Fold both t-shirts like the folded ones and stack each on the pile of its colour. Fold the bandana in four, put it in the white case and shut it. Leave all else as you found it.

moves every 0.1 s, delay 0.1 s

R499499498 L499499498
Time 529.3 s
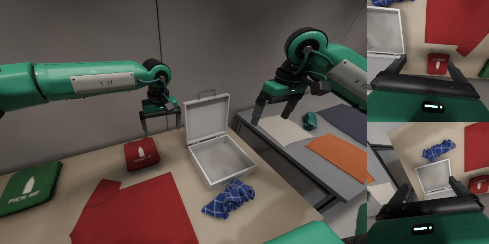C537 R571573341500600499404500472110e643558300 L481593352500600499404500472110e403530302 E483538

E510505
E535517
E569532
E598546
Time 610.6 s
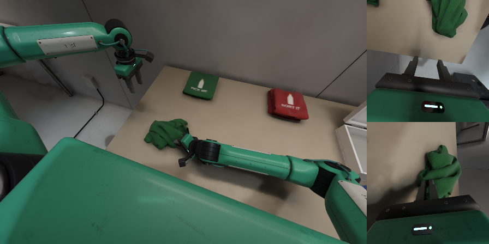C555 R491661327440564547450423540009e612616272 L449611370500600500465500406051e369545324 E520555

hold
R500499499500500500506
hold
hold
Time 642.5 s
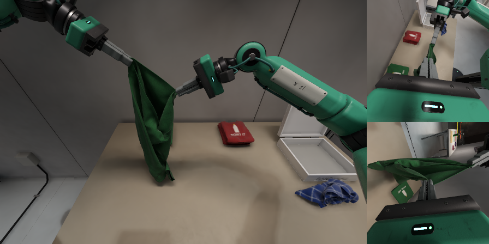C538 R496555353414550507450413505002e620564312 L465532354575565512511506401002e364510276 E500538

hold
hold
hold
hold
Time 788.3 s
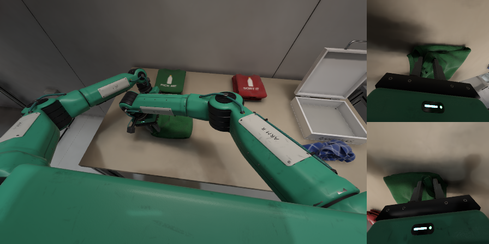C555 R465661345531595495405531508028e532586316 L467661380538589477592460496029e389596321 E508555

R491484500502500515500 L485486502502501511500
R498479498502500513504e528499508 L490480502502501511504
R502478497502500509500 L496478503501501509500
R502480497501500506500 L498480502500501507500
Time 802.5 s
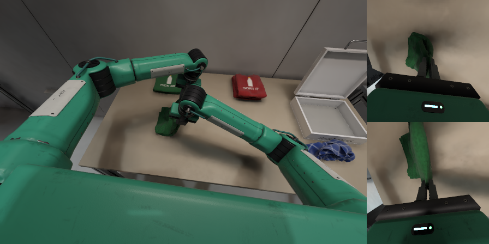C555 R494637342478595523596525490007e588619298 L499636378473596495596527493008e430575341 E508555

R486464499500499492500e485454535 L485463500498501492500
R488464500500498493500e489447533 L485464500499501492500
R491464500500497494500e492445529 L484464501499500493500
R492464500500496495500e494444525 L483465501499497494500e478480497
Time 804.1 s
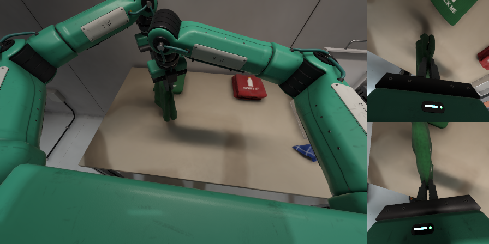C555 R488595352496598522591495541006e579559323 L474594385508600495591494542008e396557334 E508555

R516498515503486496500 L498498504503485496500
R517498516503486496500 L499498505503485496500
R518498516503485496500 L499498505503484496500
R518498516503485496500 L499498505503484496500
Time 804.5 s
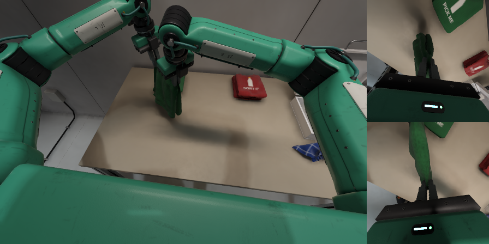C555 R495594359497597525580488559006e584557322 L473594387515599502579487560008e392559332 E508555

R517498517504486496500 L500498504503485496500
R516499518504486496500 L501498504503485496500
R515499518504485496500 L501499505503484497500
R514499519504485496500 L501499505504484498500
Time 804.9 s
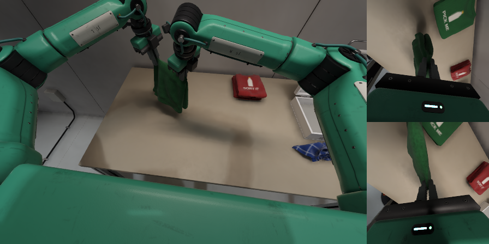C555 R501594366497596529565480574006e589556321 L473593390519598510562480576008e389560331 E508555

R513499519504485496500 L502499504504484498500
R514499520504486497500 L503498504504484497500
R513498520505486498500 L504498505505485497500e502505501
R513499521505486498500 L505498505506485498500e504506502
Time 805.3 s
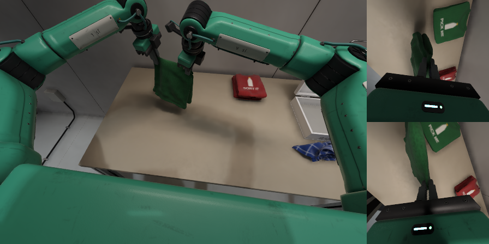C555 R507594375495594533546473584006e593555320 L474593392519596520542474587008e388560330 E508555

R513499522506486498500 L506499505506485499500e505503503
R513499523506486499500 L507499504506485498500
R512499522506486499500 L507499504506485498500
R511498520506487499500 L506498504506487499500
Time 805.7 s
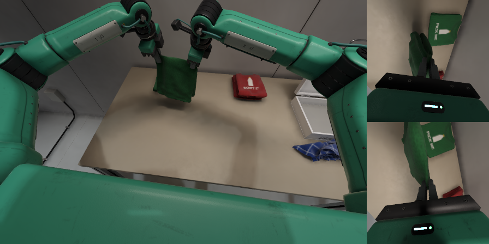C555 R512593385489592539527465590006e597555318 L476593395516593532522465591008e388561330 E508555

R509499518506490499500 L505498503506489499500
R507499514505492499500 L504498502505491499500
R505498509503494499500 L503499501503494499500
R503498504 L502499500502497499500
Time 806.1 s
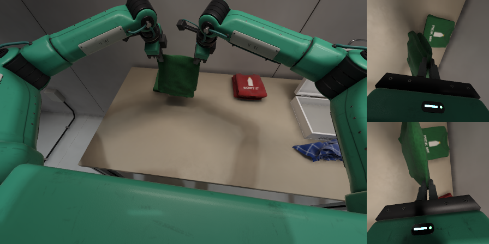C555 R515593393485589543514459590006e600556317 L478593396512591541508458591008e390561331 E508555

hold
hold
hold
hold
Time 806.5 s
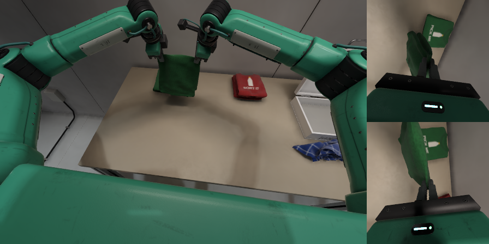C555 R515593394484589543513458590006e600556317 L478593396512590542506457590008e390561331 E508555

L501499499
R502499498 L502499499
hold
hold
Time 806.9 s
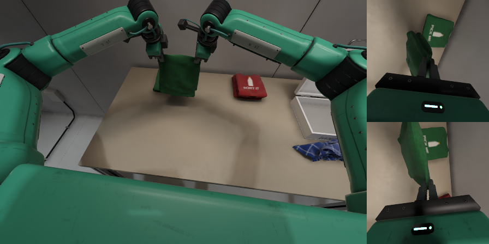C555 R515593393484589543513458590006e600556317 L479593397512590542506457590008e391561331 E508555

hold
hold
hold
hold
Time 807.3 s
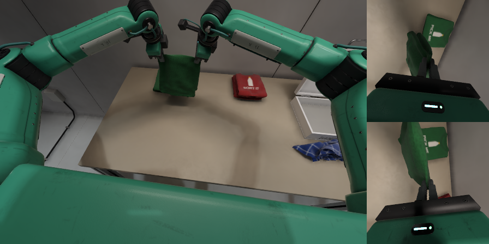C555 R515593393484589543513458590006e600556317 L479593397512590542506457590008e391561331 E508555

hold
hold
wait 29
B503502500
B512508500
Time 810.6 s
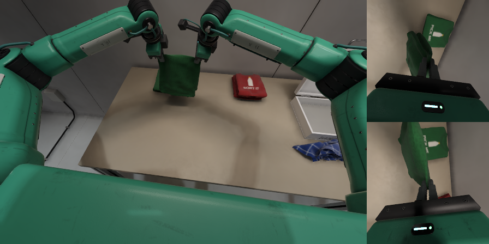C555 R515593393484589543513458590006e600556317 L479593397512590542506457590008e391561331 E508555

B523516500
R498502503500500500500 B534524500
R497502503 B540529500
B543530500
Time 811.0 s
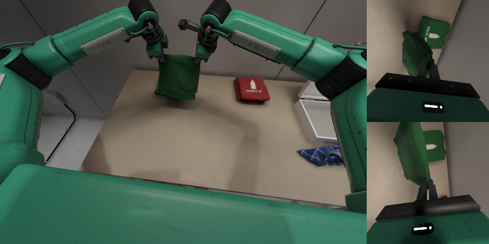C555 R515593394484588544513458590006e599557319 L478593398512590542507457590008e390562333 E508555

L499498497 B540528500
R502496495 B534524500
B524517500
B512508500
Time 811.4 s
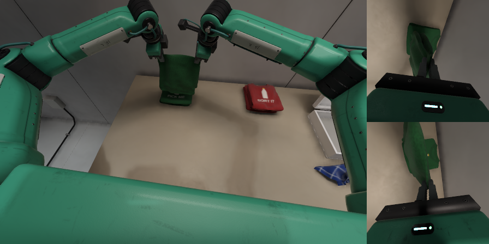C555 R515594393484589543513458590006e601556315 L479593396512590541506458590008e391561330 E508555

hold
hold
hold
hold
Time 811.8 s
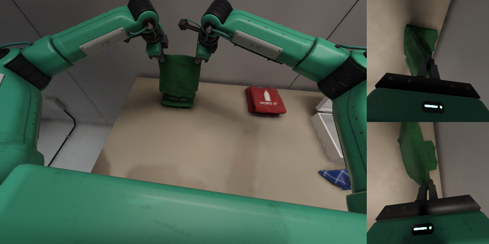C555 R516593393484588544513458590006e601556317 L479592396512590542507457590008e390561331 E508555

hold
hold
hold
hold
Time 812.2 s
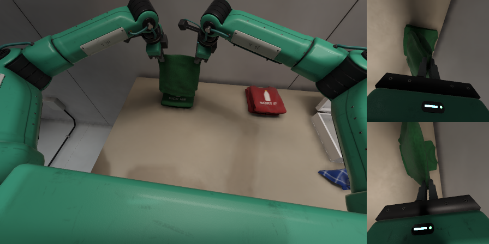C555 R515593393484589543513458590006e600556316 L479593396512590542506458590008e391561331 E508555

hold
hold
hold
hold
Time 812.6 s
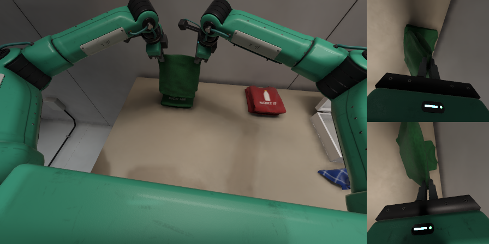C555 R515593393484589544513458590006e600556317 L479593397512590542506457590008e391561331 E508555

hold
hold
R501499504 L500499504
R501499510501500500500 L500499510
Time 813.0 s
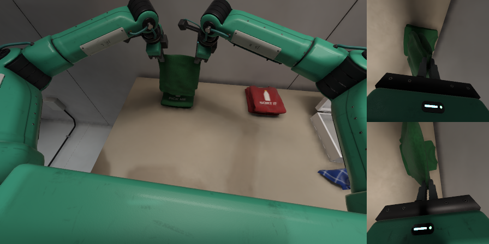C555 R515593393484589544513458590006e600556317 L479593396512590542506457590008e391561331 E508555

R501499517 L500499518501500500500
R501500523502500500500 L500499523502500500500
R501500525 L500500525
R501500525502500500500 L501500525502499500500
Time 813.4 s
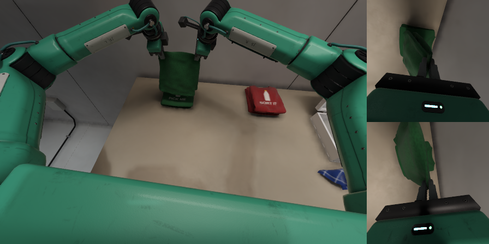C555 R515593401484588545513457589006e597556318 L479593404512590542507457590008e393561333 E508555

R501499524502500500500 L500500525502499500500
R502500524 L501500525
R502500525502500500500 L501500525502500499500
R502500525 L501500524
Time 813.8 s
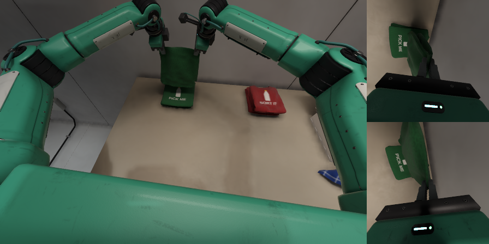C555 R516594412484587546513456589006e590557320 L479594415512589544506455589008e399562335 E508555

R502501524503500499500 L501501524502499500500
R502501524 L502501525503499500500
R503502524502500500500 L502502525
R503503525502500500500 L502503524502500500500
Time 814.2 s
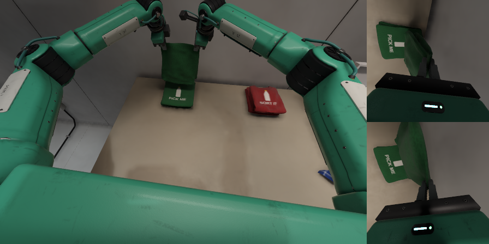C555 R516595423484586548513453588006e582557322 L480595426513588546506453588008e405562338 E508555

R503504524502501500500 L502504524502500500500
R503504523502501500500 L502504524
R503504521502500500500 L502504521502499500500
R502505518 L502503518502499500500
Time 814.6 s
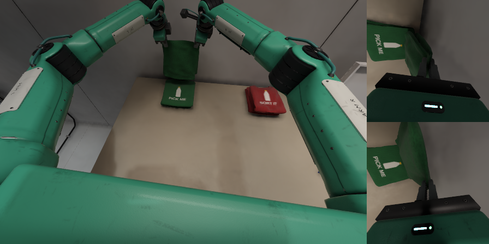C555 R517597434484585550513452587006e570557324 L481597437513587547506452588008e414562340 E508555

R502503512 L501502513
R502502507502500499500 L501501508
L501500503
R502499498 L501499500501500500500
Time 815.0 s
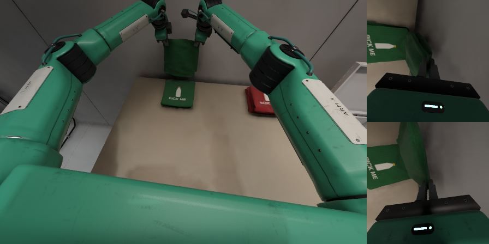C555 R518599441484585551513451586006e558556324 L481599444513587548506451587008e420562341 E508555

L501498498
hold
hold
hold
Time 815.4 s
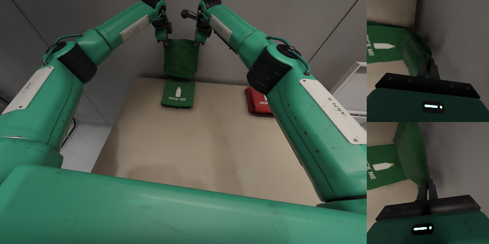C555 R518599442484584551513450586006e557556324 L481599444513586549506450587008e420562341 E508555

R502498495
R502498494
hold
R502499496500500500500
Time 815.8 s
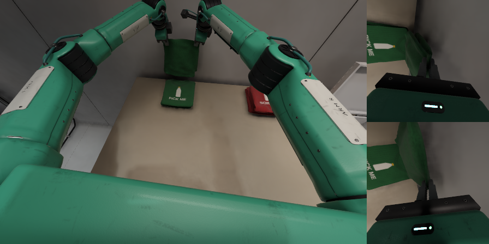C555 R518599441485584551513450586006e558557324 L481599444513586549506450587008e420562341 E508555

hold
R501498496
hold
hold
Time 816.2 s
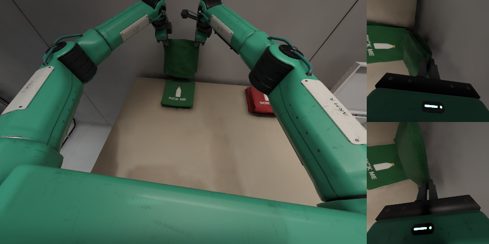C555 R518599441484584551513450586006e558557324 L481599444513586549506450587008e420562341 E508555

hold
hold
hold
hold
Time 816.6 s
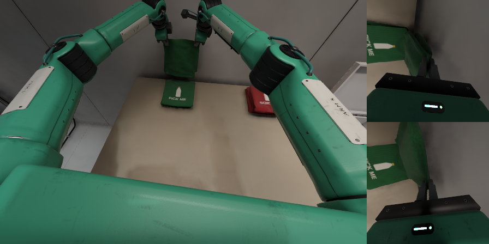C555 R518599441485584551513450586006e559557324 L481599444513586549506450587008e420562341 E508555

hold
hold
hold
hold
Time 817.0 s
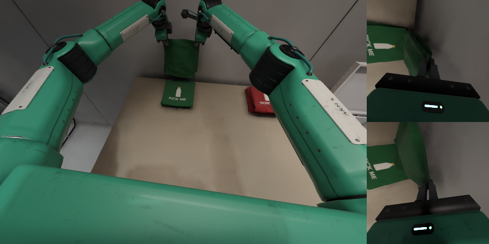C555 R518599441485584551513450586006e559557324 L481599444513586549506450587008e420562341 E508555

hold
hold
R501504495501500500500 L501504498502500500500
R501511494502500500500 L500511496
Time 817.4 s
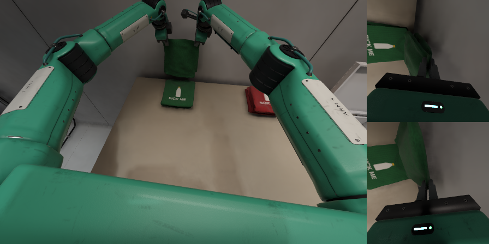C555 R518599441484584551513450586006e559557324 L481599444513586549506450587008e420562341 E508555

R501517490504501500500 L499518491504499499500
R501520485505501500500 L499520486505499499500
R500519479505500500500 L499519480505500500500
R499516476504500500500 L498516477504500500500e480511493
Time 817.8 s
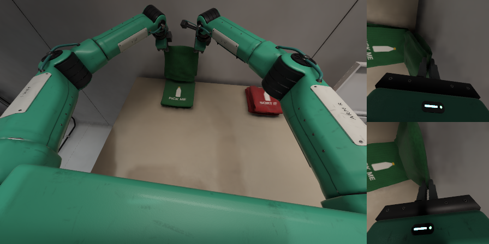C555 R517607437485582556514446583006e569562324 L481607440513583554505445584008e414567339 E508555

R498515474504500500500 L498514475504499499500e479509492
R498515474504500500500 L498515475504499499500
R498516475503500500500 L498516475504500500500
R498515476503500500500 L498516476503500500500
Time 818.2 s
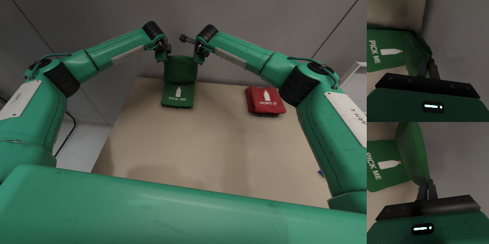C555 R516614427486578561514441579006e583566322 L480614430514580558504441580008e404571336 E508555

R498516476503500500500 L498515476503500500500
R499517475502500500500 L498517476
R499518476502501500500 L498517476502500500500
R498518477 L498518477502500499500
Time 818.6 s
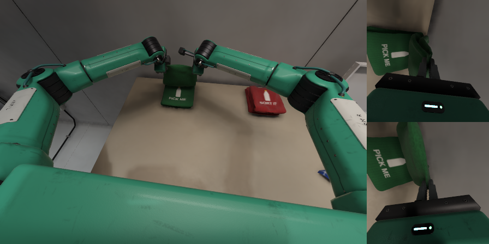C555 R515621417486576563514438577006e591571319 L478622421513578561505438578008e396576332 E508555

R499519477502500500500 L499518478502500499500
R499518478 L498519478502500500500
R499520478501500499500 L498519479e492508493
R498520479501500499500 L498520479501500501500
